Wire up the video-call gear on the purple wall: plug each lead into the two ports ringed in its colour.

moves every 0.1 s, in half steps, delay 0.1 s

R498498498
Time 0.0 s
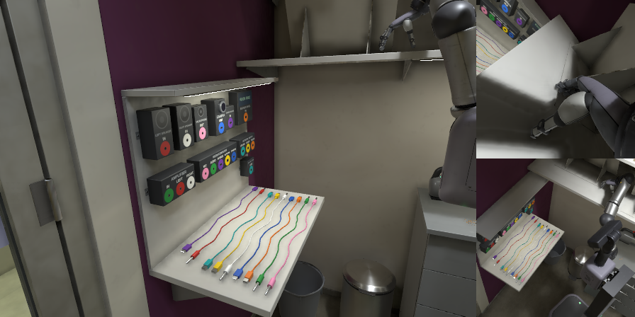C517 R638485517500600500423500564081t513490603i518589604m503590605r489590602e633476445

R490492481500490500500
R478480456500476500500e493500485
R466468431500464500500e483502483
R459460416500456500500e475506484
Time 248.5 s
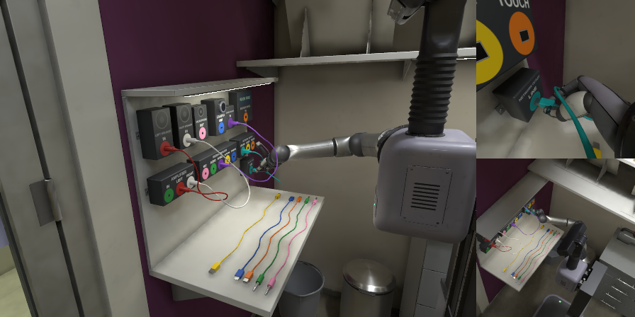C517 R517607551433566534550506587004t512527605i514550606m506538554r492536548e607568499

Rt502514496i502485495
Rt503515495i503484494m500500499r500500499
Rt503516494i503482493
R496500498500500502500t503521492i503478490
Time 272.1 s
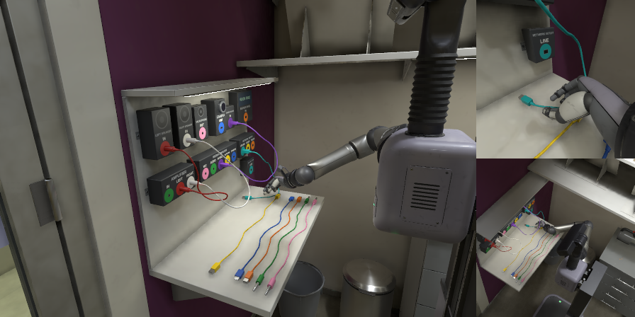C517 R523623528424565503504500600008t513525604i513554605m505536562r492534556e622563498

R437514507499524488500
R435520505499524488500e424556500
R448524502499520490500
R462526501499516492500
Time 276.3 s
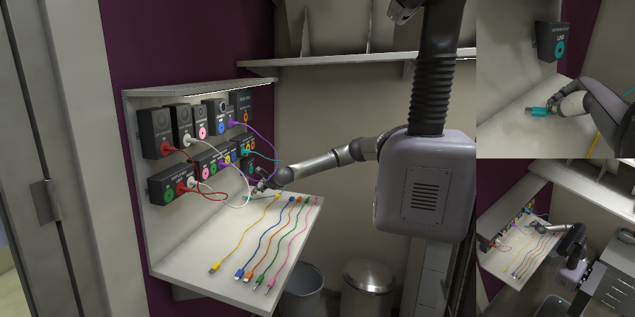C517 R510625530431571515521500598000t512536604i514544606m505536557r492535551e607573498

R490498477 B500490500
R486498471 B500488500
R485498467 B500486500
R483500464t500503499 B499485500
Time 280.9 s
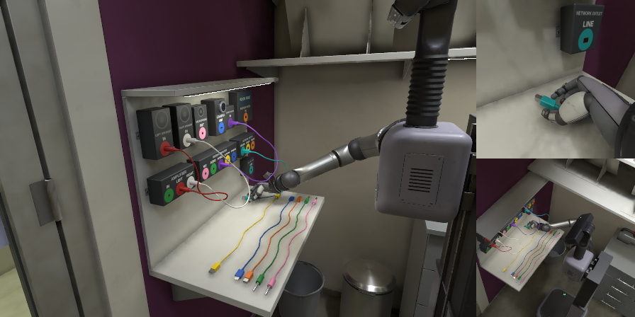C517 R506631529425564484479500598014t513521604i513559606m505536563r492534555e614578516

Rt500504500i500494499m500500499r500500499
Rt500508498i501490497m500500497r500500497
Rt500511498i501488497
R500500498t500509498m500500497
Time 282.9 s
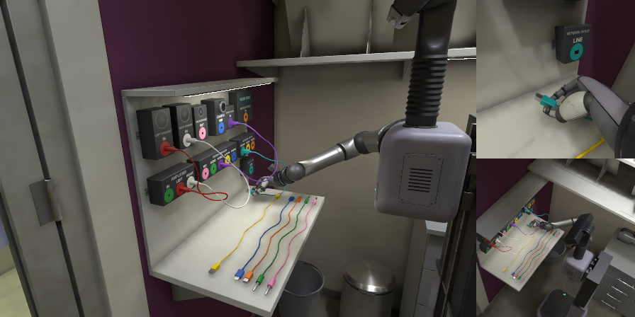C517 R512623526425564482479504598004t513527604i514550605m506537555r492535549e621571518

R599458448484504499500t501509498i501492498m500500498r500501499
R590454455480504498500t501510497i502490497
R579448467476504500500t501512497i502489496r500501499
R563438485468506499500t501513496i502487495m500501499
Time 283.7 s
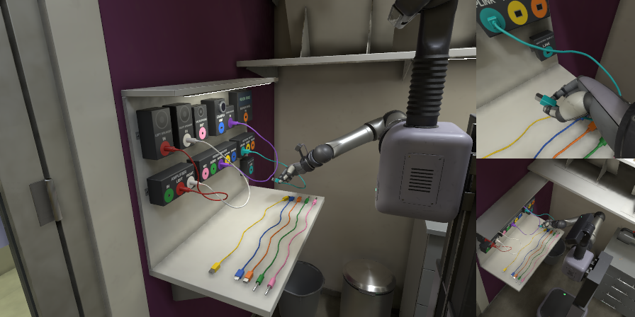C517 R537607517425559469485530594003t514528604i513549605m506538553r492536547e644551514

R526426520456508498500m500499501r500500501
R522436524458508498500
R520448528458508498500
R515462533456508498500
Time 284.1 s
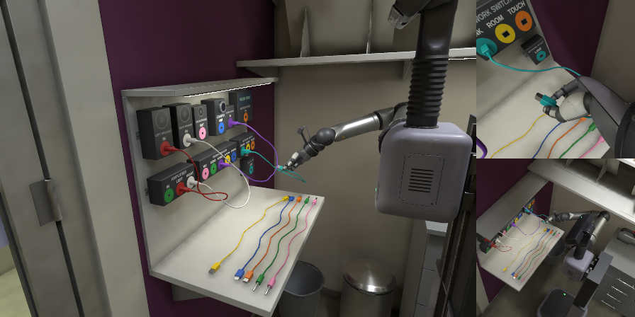C517 R541595520424552460490550586004t514527604i514550605m506537553r492536547e650544511

R515474539452508498500
R512486547450508498500
R510494551448510500500
R508502551450510500500
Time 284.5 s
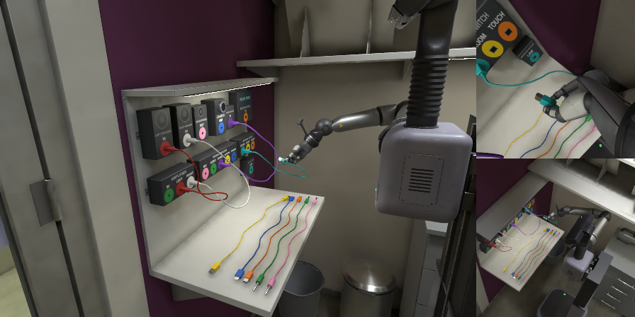C517 R544590526423543453494569572004t514527604i514550605m506537554r492536548e651543510

R506504551452510498500
R506506551452508498500
R506508553452508498500
R502512552452508498500
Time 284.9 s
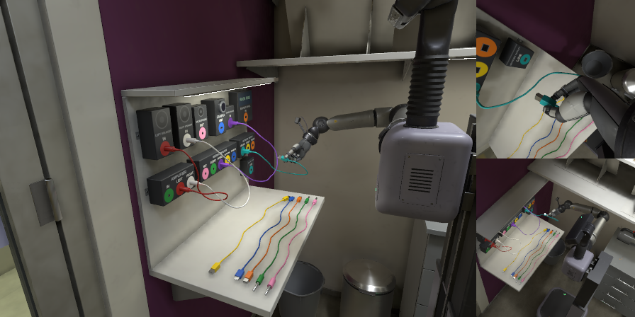C517 R545590534421530447498586552004t514527604i514550605m506537554r492536548e648547512

R498516550452510498500t500507498i501492497
R488522543456510498500t500506499i501494498
R479528534460508499500i501493498
R466536527466506497500t500509498i501492498
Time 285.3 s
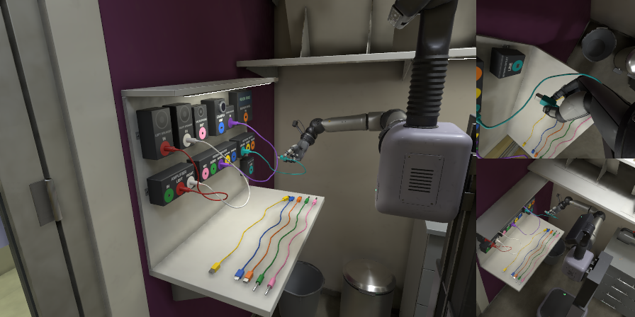C517 R545592542418517445501596528004t514527604i513550605m506537554r492536548e642552515

R454544520470506497500t501510497i501490497m500501499r500500499
R443554515470506497500t501512496i502488495
R435560513472506498500t501513496i502487495
R429558512474506498500t502514495i503485494
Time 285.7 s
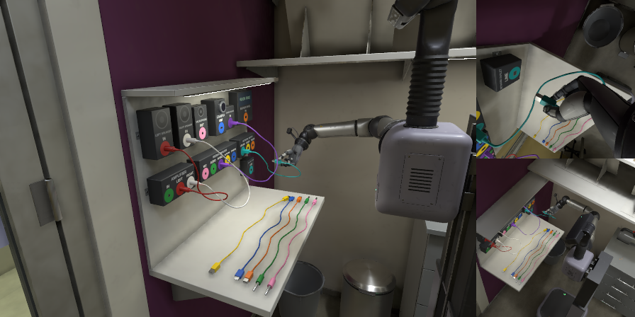C517 R539598546417508445503599511003t513528604i513550605m506538553r492536547e632558518

R429552510480506498500e407556506
R431538508486504499500
R437526505t501514495
R456514502t501511496i501488495
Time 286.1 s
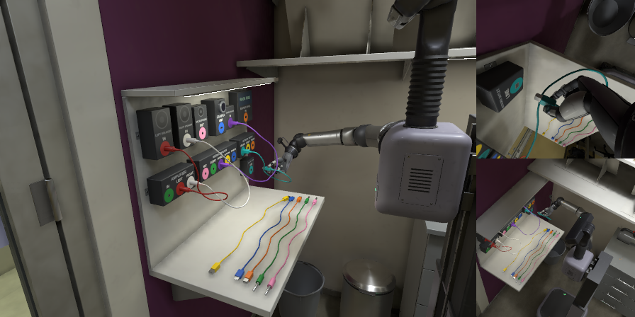C517 R528606548416502447504600498003t514528604i515549605m506538553r492536547e619566519

R474506500t501506498i500492497
Rt501505499i500494498
Ri500494498m500499501r500500501
hold
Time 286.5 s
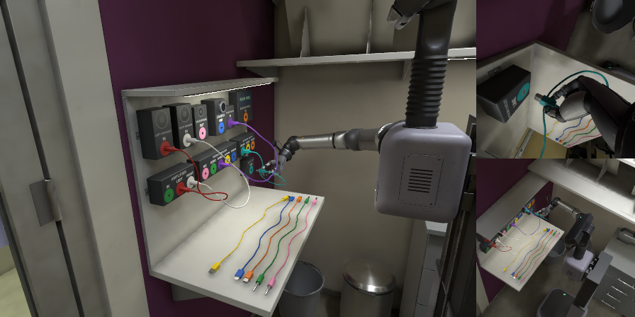C517 R523609549415502447504600497004t514527604i514549605m506538553r492536547e612569519

hold
hold
hold
R492494505504496500500
R481492512508492501500
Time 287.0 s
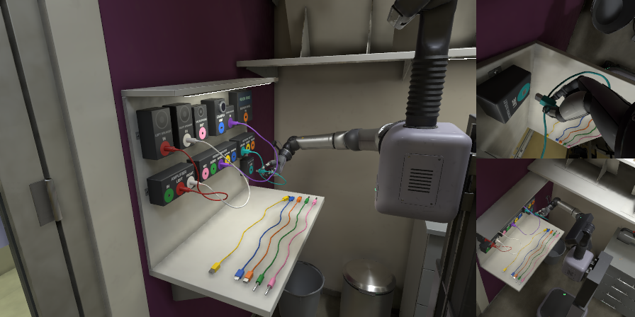C517 R523609549415502447504600497004t514527605i513549605m506537553r492536548e612569519

R473492516
R473496512506494501500t499507498r500499500
R475500506
R482502500
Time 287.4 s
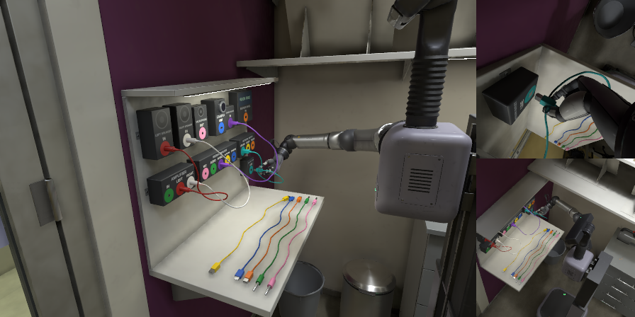C517 R520608551417503444504600500004t514527605i513549605m506537553r492536548e605569518

R486502497
R488500495
R490500499
R492498501
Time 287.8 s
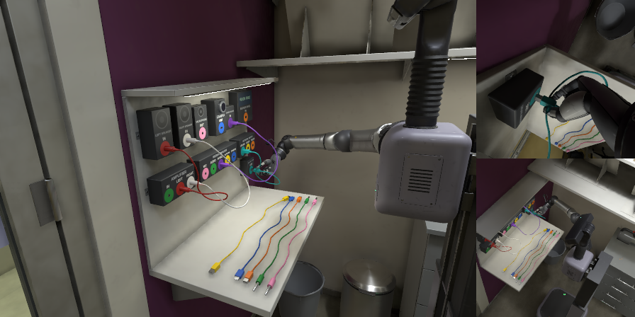C517 R517609551417503444504600501004t513527604i513549605m506537554r492535548e600570517

hold
hold
Rt501508498i501492498
Rt502510497i502490497
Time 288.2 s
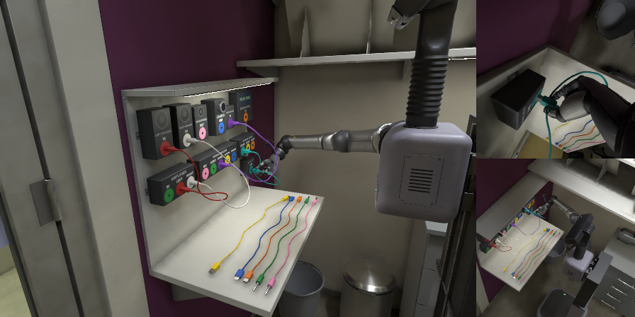C517 R516609552417503444504600501004t512527604i513550605m506537554r492535548e599570517

Rt502511496i502488496r500501499
Rt502513496i502486495m500501499
Rt502514495i502485494
Rt502515495i503484494
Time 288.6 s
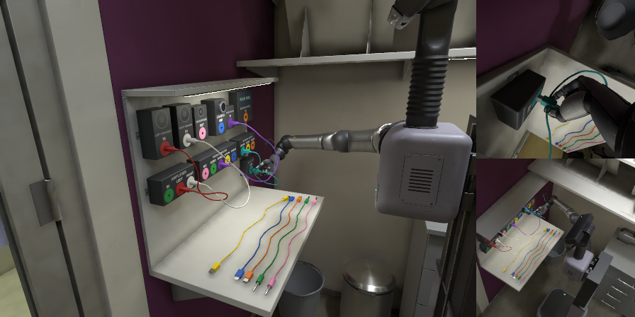C517 R516609552417504444504600501003t512528604i513550605m506537553r492536547e599569517

R498496498498500502500t503520492i504479491
R496498500492500501500t504528487i506472485
R492496501490500501500
R490496501496500496500t505528486
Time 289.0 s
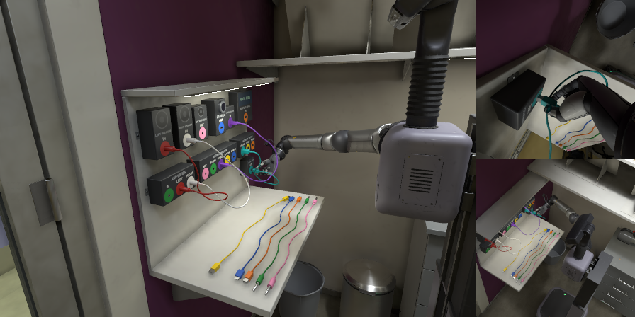C517 R516609552417502444503600498002t511529604i513549605m506538553r492536547e596570516

R488494501503500492500t505528486i506471484
R490496503501500494500
R490496501492500497500e420486469
Re428490472
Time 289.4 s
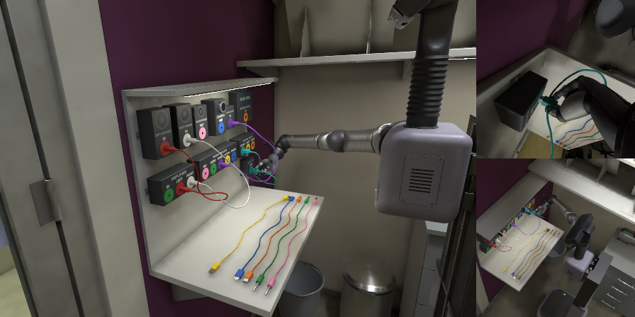C517 R515609552418504443506600498002t510530604i513550605m506538553r492536547e593569516

R490496497496502498500e463494487
Re496498500
hold
R492496497
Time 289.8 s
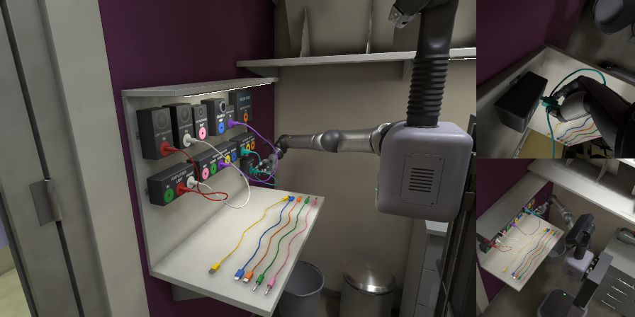C517 R515609553418504443508600495001t509530603i513550605m506538553r492536547e586568513

hold
hold
hold
hold
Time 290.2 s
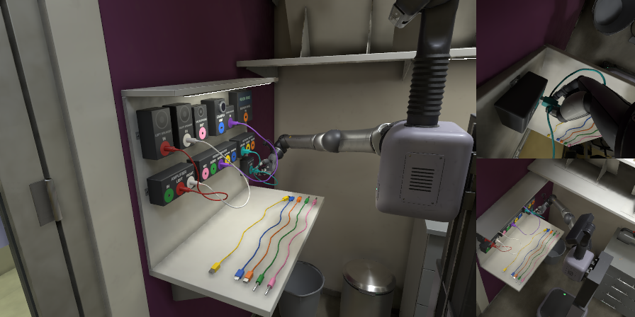C517 R515609552418504444508600495001t509530603i513550605m506538553r492536547e587568513

R492498501500508500500
R492498499500516500500
R492496497504524498500
R494496496506530499500e608502529
R495496494500532502500
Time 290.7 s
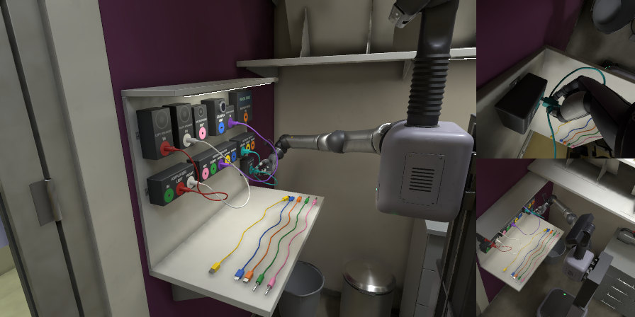C517 R515609553415505448508600495001t508530603i513550605m506538553r492536547e595570516

R495498494493534507500
R494498496496532506500
R492498495500530500500
hold
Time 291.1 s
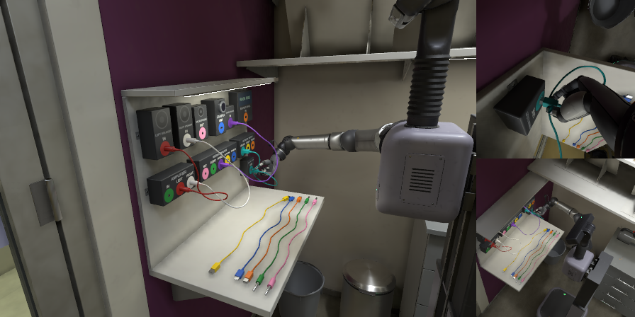C517 R515608552407503463506600493001t508531603i513550605m506538553r492536547e608570518

R492498499502514500500
R492498501
R492498501500504502500
hold
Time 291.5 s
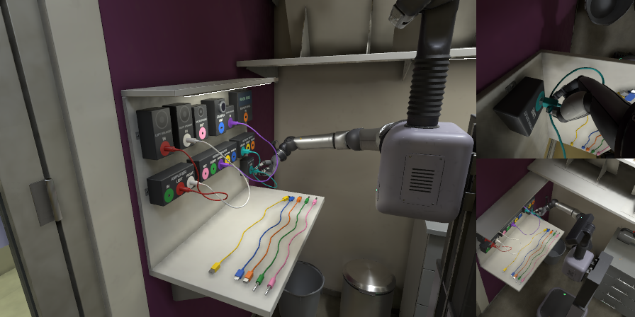C517 R515608552404504471506600493001t508531603i513550605m506538553r492536547e613569519

hold
R492498503498502500500t509534481i508464477
R492496505496502500500t509535479i508463475
R489496507498502496500i509462475
R487496509503500492500t510535479
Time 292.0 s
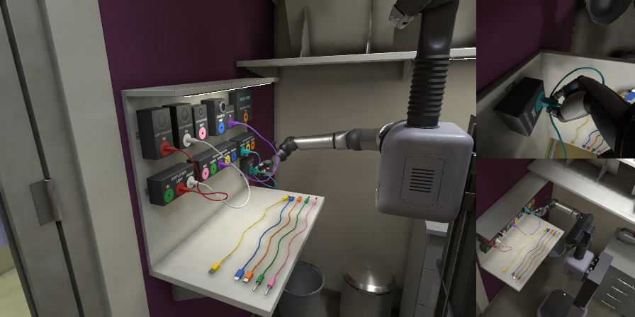C517 R515608552404504471506599492000t508531603i513550605m506538553r492536547e612569519

R485496511501500494500
R483496511494502496500
R481496510494502497500
R481496510498502498500
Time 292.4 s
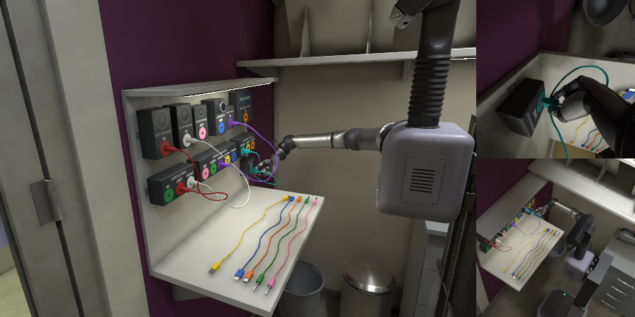C517 R514608553405507471510599491000t506533602i513551606m506538553r492536547e609569519

R481498508502502498500
R483498507
hold
hold
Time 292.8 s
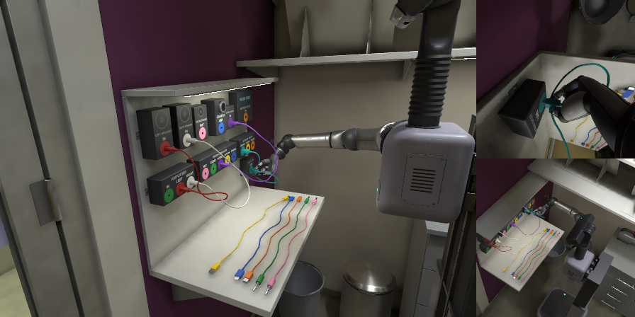C517 R514608553405508470512599490000t504533602i513551606m506538553r492536547e608568519

hold
R488498503502502502500
R490498501504502504500
R492498501503502506500
R494498499505502506500t513533481
Rt511523489i506470484m500500502r500499502
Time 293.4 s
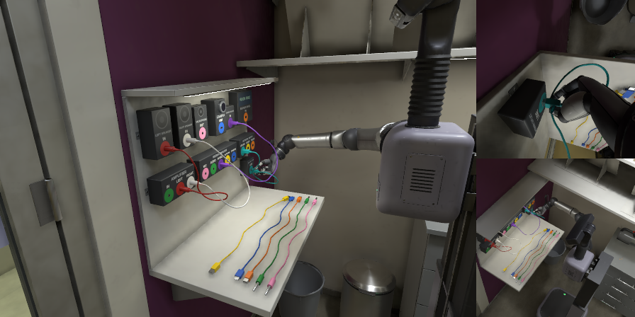C517 R514608553405507471511599491000t504533602i513551606m506538553r492536547e609568519

Rt509503499i502491496m499499505r500498505
Rt508487502i500508499m499497507r500499506
Rt508485503i499510500m500499507r500499505
Rt506485502i499511500m500500504r500499506
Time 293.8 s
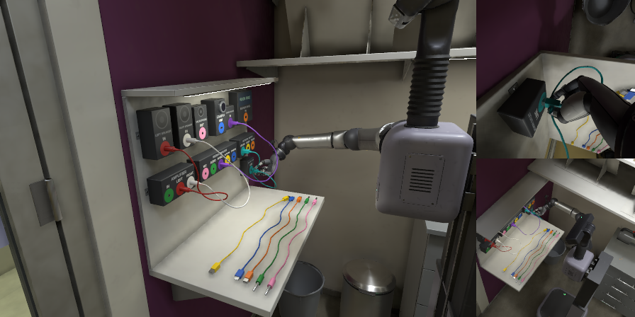C517 R513608553404506471509599492006t510527603i513554605m505536558r492535552e610568519

Rt502493501i499506500m500501503
Ri500501500r500500502
hold
Rt500501500r500500499
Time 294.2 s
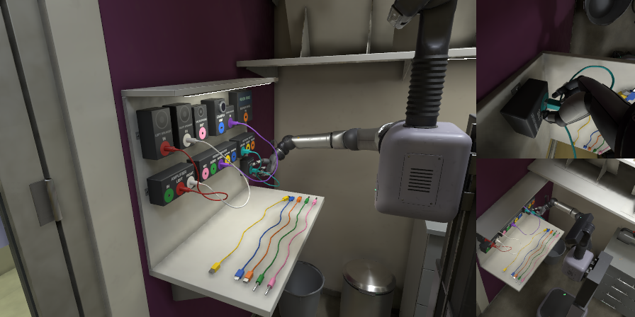C517 R513608554404506472508599492020t513517605i512562605m505537562r492534557e610568519

Ri500499500
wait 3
R513502489503500506500
R524504480505500510500
R536504475505500512500
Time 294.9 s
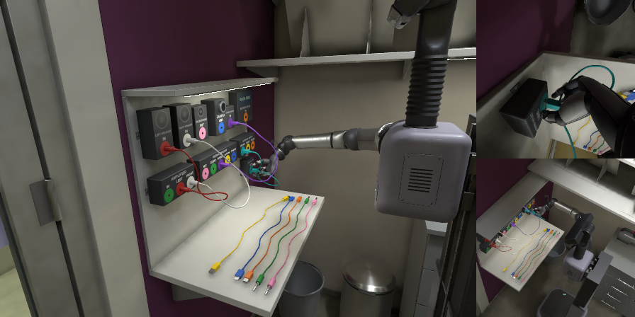C517 R514608553404505472507599493019t513518605i513561605m505537562r492534556e611568519

R540502473503500508500
R532500479
hold
hold
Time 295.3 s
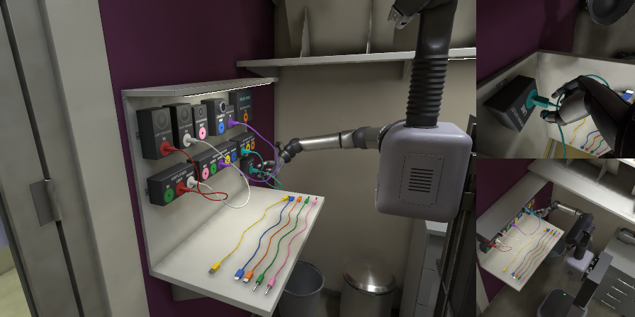C517 R519609550404501472503600495019t513518605i513561605m505537562r492534556e619567519

Rt500504500i500496500
Rt500505500i500495500
Ri500495500
Rt499505500i500495500
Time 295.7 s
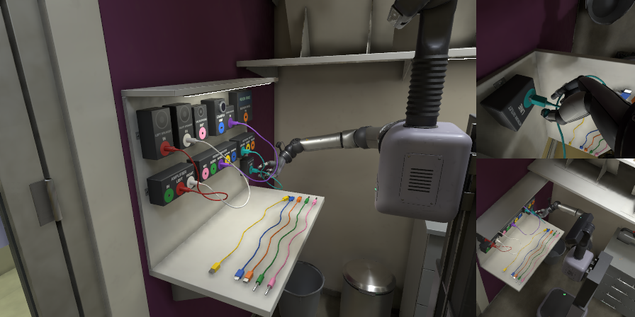C517 R520609549404501472503600495013t513521605i513558605m505537562r492534556e621567519

Rt499504500i500495500
Rt499504500i500494500
Rt500505500i500494500
Rt500505500i501494500
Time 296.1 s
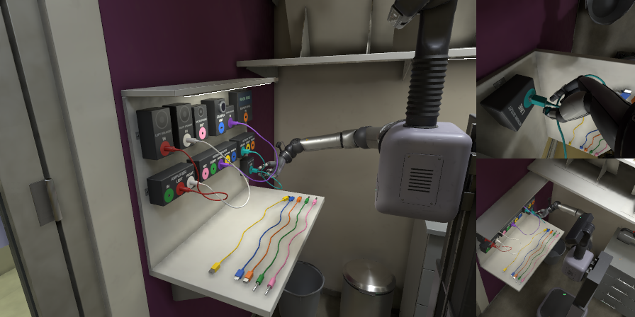C517 R520609549404501472503600495006t512526605i513552606m505537562r492534556e621567519

Rt500505500i501494500
Rt500505500i501494500
Rt500505500
Rt501505499i501493498
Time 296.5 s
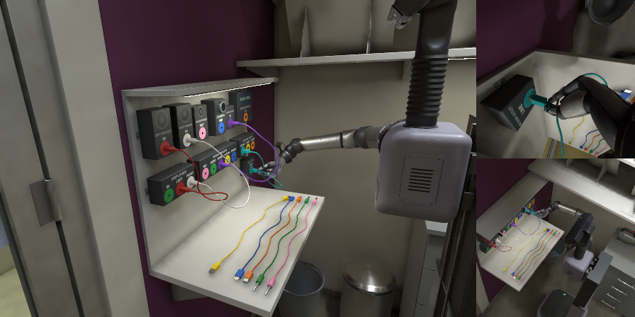C517 R520609549404501472503600495000t512531605i514547606m505537562r492534556e621567519

Rt501513496i502485495m500500498r500500498
Rt502519492i504479491m500500497
Rt502520492i504479491r500500497
R496498500m500500497
R494496501r500500498
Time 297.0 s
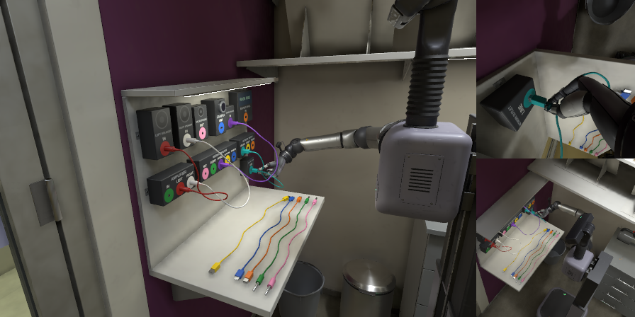C517 R520609549404501472503600495000t512532605i514545606m505537560r492534554e621567519

Rt502515495i503485494m500500497r500500498
R494496501t502516494i503483493r500500498
Rt503518493i504481492m500500497r500500498
Rt503520492i504479491r500500498
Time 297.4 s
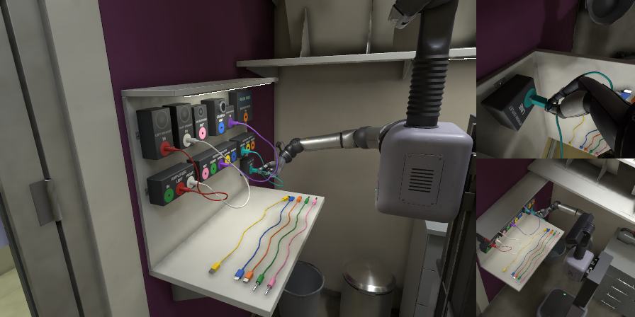C517 R519609550404501471503600495000t511532605i514545606m505537556r492534551e620567519

Rm500500498r500500498
Rm500501498r500501498
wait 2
R496498506t504523490i505477489r500501499
R495498510i505476488
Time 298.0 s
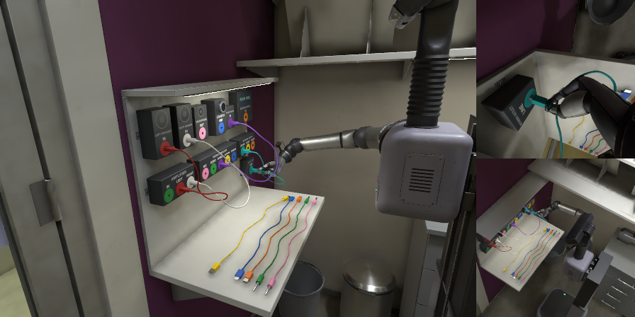C517 R519609550404501471503600495000t511532605i514545606m505538553r492535548e620567519

R489498515t504524490
R481498516r500501499
R472496518
R468496517
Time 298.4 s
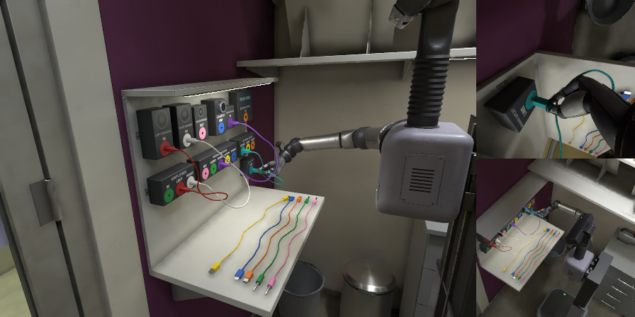C517 R519609551404502471503600495000t509532605i514544606m505538553r492536547e619568519

R469494515t506518493i503482492
Rt507519492i504481491r500500501
Rt507520492i504480491
Rt507521491i504478489
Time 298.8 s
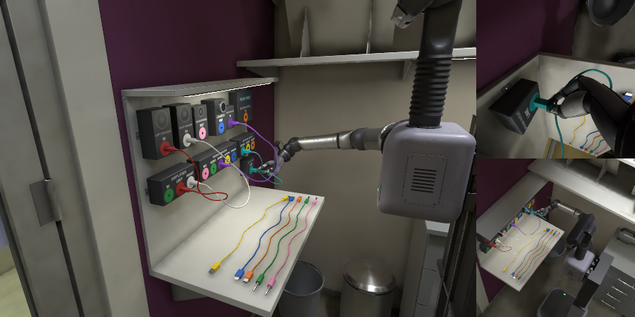C517 R519609553404502471504600494000t508533604i514544606m505538553r492536547e615569519

Rt507522491i505477489
Rt506519493i504481491
Rt506520492i504480491
Rt506521491i504479490
R475496506t507522491i505478489
R488498499
R499498494
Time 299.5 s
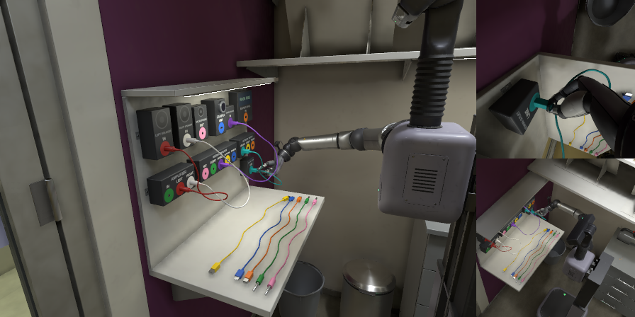C517 R519609553404502471504600494000t508533604i514544606m505538553r492536547e615569519

R501498492t506515494i503485493m500499502r500499501
Rt504500499i500501499m500500505r500499504
Rt504490500i499513500m500498507r500497506
Rt503488500i499515500m500499507r500498506
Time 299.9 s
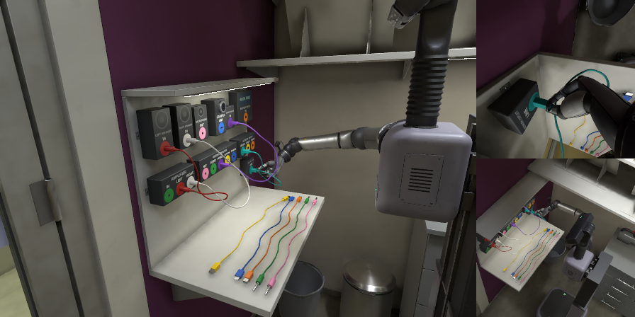C517 R519609552404501471503600495000t510532604i514545605m505537556r492535550e618568519

Rt502487500i499515500r500499504
Rt500494500i499508500
Rt500499500i500501500r500500501
R504498500
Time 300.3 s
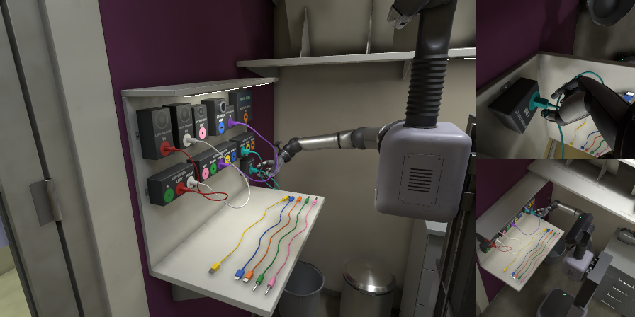C517 R518609552404501472503600495016t513520604i513560605m505536562r492534555e618568519

R517496509i500498500
R536490521
R554478523
R569464518
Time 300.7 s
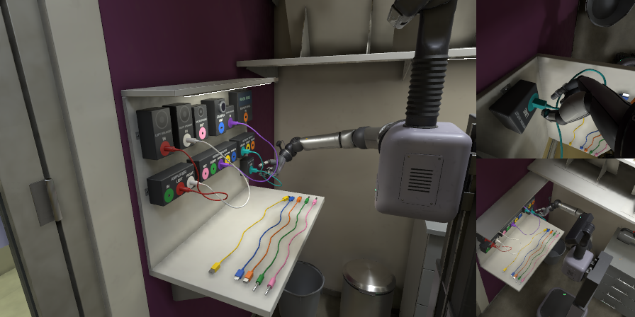C517 R521608554404501472503600495014t513521604i513558605m505536562r492534555e619567519

R578448505
R585436495
R589428490
R585430487
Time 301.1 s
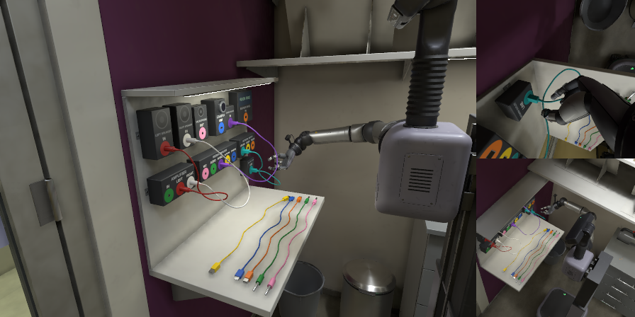C517 R533601555404501472503600495014t513521604i513558605m505536562r492534555e628562519

R563448489
R537468491
hold
hold
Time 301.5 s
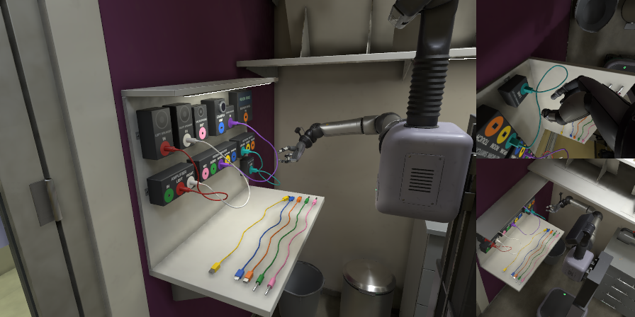C517 R543593554404501472503600495014t513521604i513558605m505536562r492534555e639554517

hold
hold
B499504500
B497516500
B494533500
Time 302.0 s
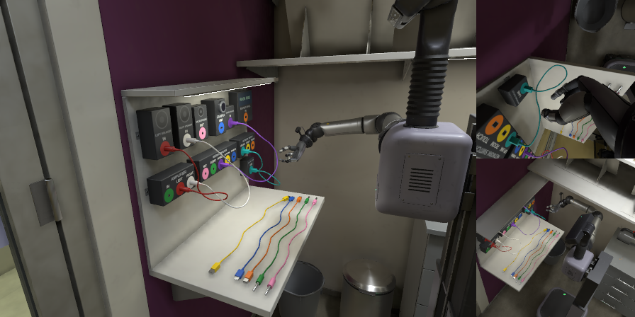C517 R543593554404501472503600495014t513521604i513558605m505536562r492534555e639554516

B492546500
B491551500
B492547500
B494535500
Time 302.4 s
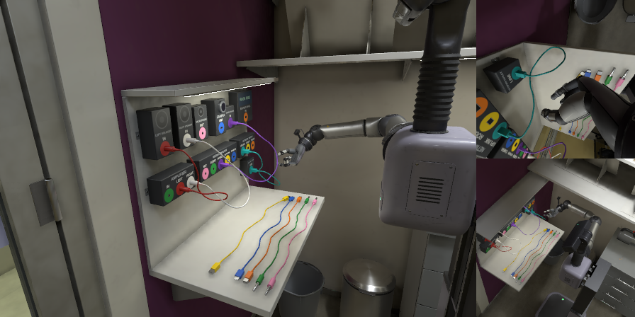C517 R538592537404501472503600495014t513521604i513558605m505536562r492534555e635554500

B497517500
hold
R501504508
hold
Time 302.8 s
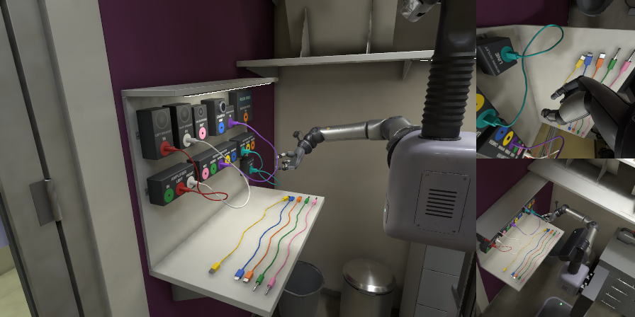C517 R536592528404501472503600495014t513521604i513558605m505536562r492534555e632554491

hold
hold
hold
hold
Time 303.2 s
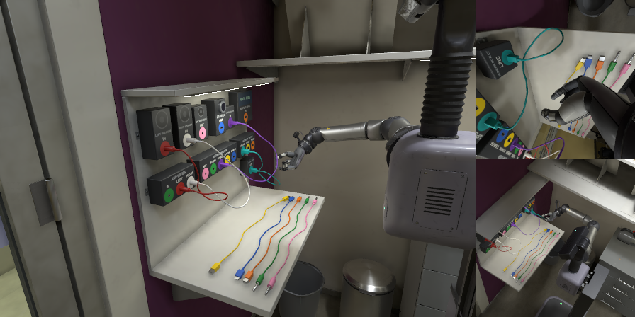C517 R536593529404501472503600495014t513521604i513558605m505536562r492534555e632554491

R518498498504494496500t500502500i500498500
R535498495509486493500t500503500
R551496494515476487500t501509498i501491498m500500499r500500499
R554496497521468486500t500502500i500498500m500501500r500500501
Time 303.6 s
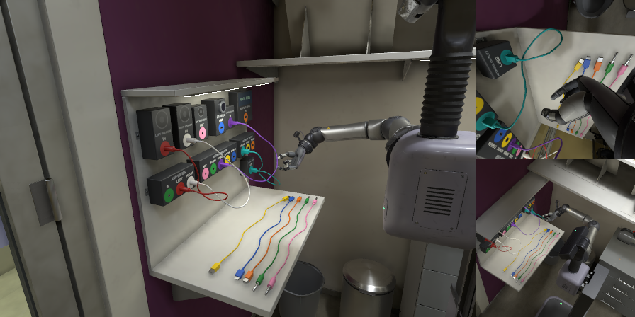C517 R538593529405503470504600496012t513522604i513557605m505536562r492534555e633553491

R552496496524464482500t500508498i501491498m500500499r500500499
R550496496526460480500t499498501i499501501m500500501r500500501
R547496496526460480500t500505499i500495499m499500500r500500499
R545496496528458480500t500497501i499504501m500500501r500500501
